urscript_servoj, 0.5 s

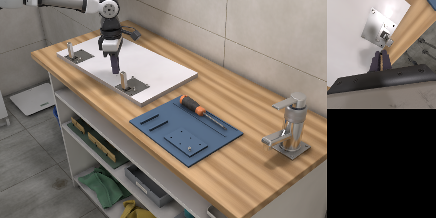R joints -71 108 107 86 70 75 -166, 738 283 88, 0 -1 -100, -41 -91 0, 8. Torso joints 608. Camera 481 -944 778, 27 78 -57, 94 -35 -4
servoj([-1.2327, 1.8877, 1.8631, 1.5051, 1.2189, 1.3129, -2.8958])
rq_move(237)
set_torso([0.608])

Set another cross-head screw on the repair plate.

servoj([-1.2160, 1.8530, 1.9239, 1.5100, 1.2464, 1.2486, -2.9078])
rq_move(255)
set_torso([0.609])
